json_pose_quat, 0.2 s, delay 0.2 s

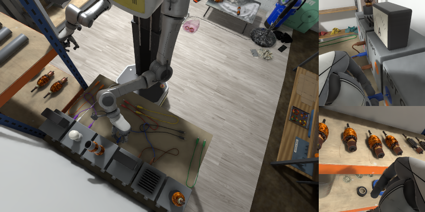R 327 -330 847, 12 17 -98, 82 -57 0, 13, tips 16 30 122, 18 72 124, 7 47 80, -11 44 71. L 666 280 875, 49 2 -87, 3 -100 0, 0, tips 18 -40 122, 19 -61 123, 7 -48 68, -11 -47 60. Base. Camera 739 484 1720, -38 -13 -92, -49 87 8
{"right": {"position": [0.327, -0.330, 0.847], "rotation": [0.047, -0.881, -0.462, -0.093], "gripper": 0.013, "thumb": [0.016, 0.030, 0.122], "index": [0.018, 0.072, 0.124], "middle": [0.007, 0.047, 0.080], "ring": [-0.011, 0.044, 0.071]}, "left": {"position": [0.666, 0.280, 0.875], "rotation": [0.005, -0.968, -0.016, -0.252], "gripper": 0.000, "thumb": [0.018, -0.040, 0.122], "index": [0.019, -0.061, 0.123], "middle": [0.007, -0.048, 0.068], "ring": [-0.011, -0.047, 0.060]}, "base": [0.000, 0.000, 0.000]}

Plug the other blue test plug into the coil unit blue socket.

{"right": {"position": [0.327, -0.329, 0.847], "gripper": 0.014, "thumb": [0.017, 0.029, 0.122], "middle": [0.007, 0.047, 0.079], "ring": [-0.011, 0.044, 0.070]}, "left": {"position": [0.675, 0.280, 0.876], "thumb": [0.021, -0.070, 0.106], "index": [0.025, -0.035, 0.106]}}
